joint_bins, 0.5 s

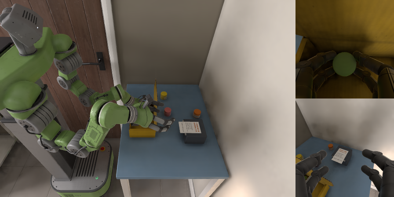R joints 18 3 89 64 81 -123 116, 600 -210 321, 80 37 -47, 42 -91 0, 70, tips 18 -43 147, 18 43 147, -18 43 147, -18 -43 147. L joints -30 -23 68 84 15 -111 150, 547 36 37, 68 2 -73, 3 -100 0, 31, tips 19 23 146, 18 -24 146, -18 -27 147, -18 26 147. Torso joints 538. Base. Camera 520 -649 852, 2 71 -70, 100 -1 2

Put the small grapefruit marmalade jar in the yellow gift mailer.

128 128 128 128 128 128 128 141 128 128 128 128 128 128 128 128 128 128 128 128 152 130 186 104 207 54 130 139 127 144 128 128 113 128 128 115 128 128 141 128 128 128 128 128
